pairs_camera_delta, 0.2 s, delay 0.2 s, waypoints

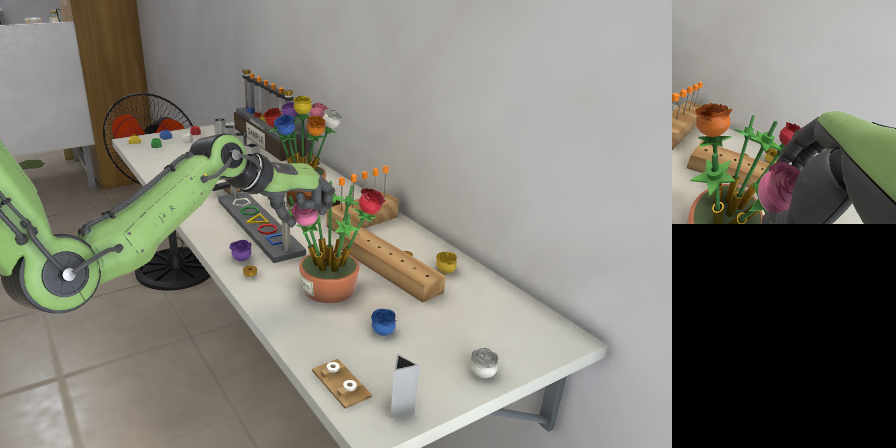R -55 -19 1049, 20 70 69, 86 -46 21, 41, tips 15 19 124, 24 75 125, 6 75 125, -10 43 56. Base. Camera 1492, 2 -89 -45

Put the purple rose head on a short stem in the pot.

position x=+1 y=-1 z=+0 rotation rx=-0.1 ry=-0.4 rz=+0.3 grip=+15 thumb thumb_x=+0 thumb_y=-8 thumb_z=+0 index index_x=+0 index_y=+8 index_z=+0 middle middle_x=+0 middle_y=+8 middle_z=+0 ring ring_x=+0 ring_y=-3 ring_z=+10 | base forward=+0 left=+0 turn_left=+0.0
